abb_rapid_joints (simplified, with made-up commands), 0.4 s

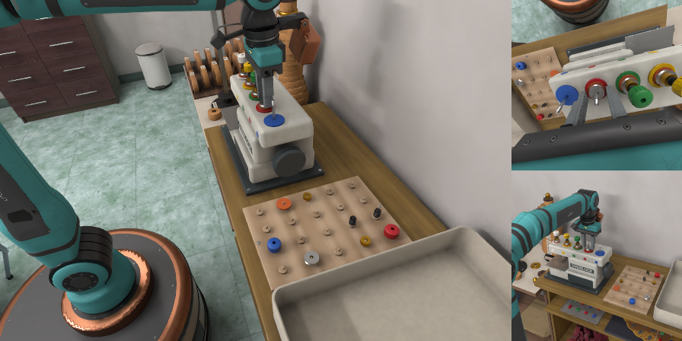R joints 11 -5 103 0 83 2, 594 -104 196, 0 0 -100, 22 98 0, 34. Camera 300 -634 530, 32 67 -67, 87 -49 -8
MoveAbsJ [11.1,-5.2,102.5,0.1,82.7,1.7], v10, fine, tool0;
g_MoveTo 34.3;

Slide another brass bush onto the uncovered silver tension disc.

MoveAbsJ [13.9,-4.4,96.0,0.1,88.3,-1.7], v150, fine, tool0;
g_MoveTo 29.3;
